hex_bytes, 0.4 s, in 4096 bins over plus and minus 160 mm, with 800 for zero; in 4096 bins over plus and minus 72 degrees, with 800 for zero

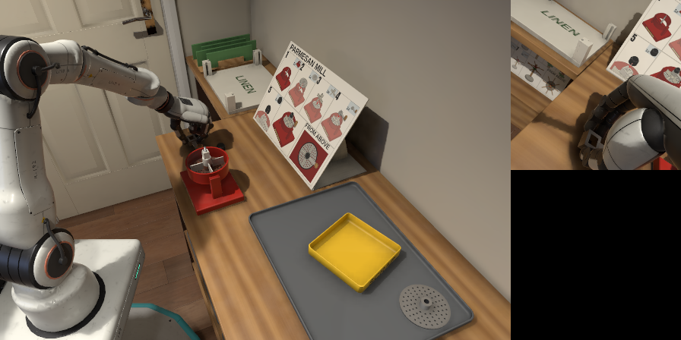R -239 754 1038, -7 99 11, 87 1 49, 23, tips 22 41 177, 34 85 178, 9 86 178, -14 60 80, -31 60 72. Camera 786, -3 66 75, 100 4 0

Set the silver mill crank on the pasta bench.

7E780185B7FD7F7800F0C800800800800800800800800800800800800800800800
